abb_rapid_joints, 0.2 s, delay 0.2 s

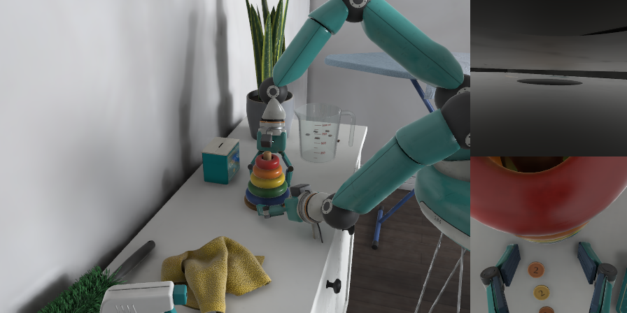R joints 29 32 102 -1 34 -85, 479 -375 836, 17 24 -96, 82 -58 0, 76. L joints -25 76 80 96 39 31, 514 -275 837, 7 -92 -39, 100 8 0, 96. Torso joints 527. Camera 1015 593 1438, -37 -82 -43, -90 43 -3
T_ROB_R: MoveAbsJ [29.5,31.9,102.4,-0.9,34.3,-85.2], vmax, fine, tool0;
T_ROB_R: g_MoveTo 76.0;
T_ROB_L: MoveAbsJ [-24.9,75.9,80.2,95.9,39.4,30.9], vmax, fine, tool0;
T_ROB_L: g_MoveTo 96.0;
Set_torso [527.2];

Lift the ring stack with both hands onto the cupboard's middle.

T_ROB_R: MoveAbsJ [28.1,33.1,102.3,-1.4,33.2,-83.5], vmax, fine, tool0;
T_ROB_L: MoveAbsJ [-25.8,77.8,77.7,96.0,38.9,31.9], vmax, fine, tool0;
